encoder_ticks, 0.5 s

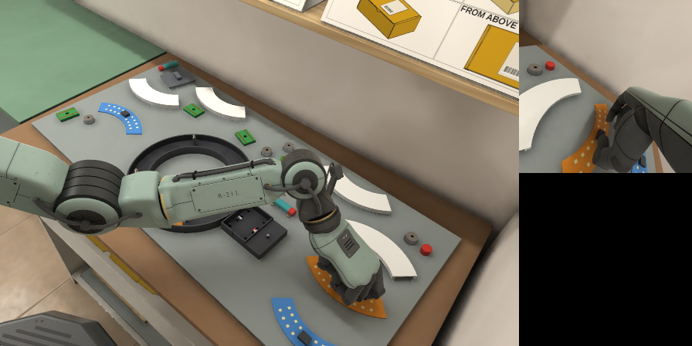R joints 71 52 51 -27 -78 48, 254 -765 801, 0 0 -100, -50 -87 0, 17, tips 22 31 129, 23 82 130, 8 52 89, -13 48 80. Torso joints 500. Base. Camera -176 -660 1510, 68 12 -72, 22 -97 5
2861,2636,2630,1737,1165,2596,17,22,31,129,23,82,130,8,52,89,-13,48,80,500,0,0,2048

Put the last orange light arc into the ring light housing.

2860,2632,2620,1735,1179,2604,18,22,30,129,23,82,130,8,52,89,-13,48,79,500,0,0,2048
